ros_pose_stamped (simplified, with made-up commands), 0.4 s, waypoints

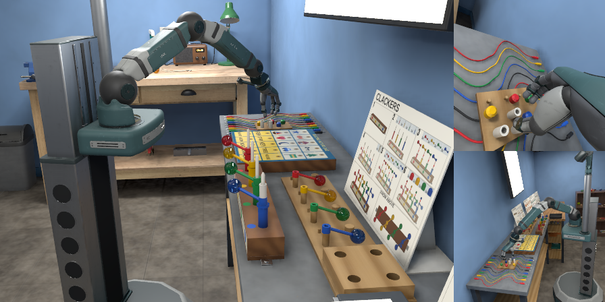R 465 597 69, 0 0 -100, 58 82 0, 39, tips 15 20 124, 24 74 125, 6 74 125. Base. Camera 657 -1297 541, -19 93 -32, 98 19 -2
pose: {position: {x: 0.4645, y: 0.5968, z: 0.0686}, orientation: {x: 0.303, y: 0.953, z: 0.001, w: 0.001}}
gripper: {position: 0.0391}
thumb: {thumb_x: 0.0150, thumb_y: 0.0198, thumb_z: 0.1242}
index: {index_x: 0.0242, index_y: 0.0737, index_z: 0.1251}
middle: {middle_x: 0.0061, middle_y: 0.0742, middle_z: 0.1255}
base: {forward: 0.0000, left: 0.0000, turn_left: 0.000}

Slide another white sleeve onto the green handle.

pose: {position: {x: 0.4644, y: 0.5971, z: 0.0512}, orientation: {x: 0.305, y: 0.952, z: 0.003, w: 0.001}}
gripper: {position: 0.0282}
thumb: {thumb_x: 0.0150, thumb_y: 0.0259, thumb_z: 0.1242}
index: {index_x: 0.0242, index_y: 0.0680, index_z: 0.1251}
middle: {middle_x: 0.0061, middle_y: 0.0671, middle_z: 0.1255}
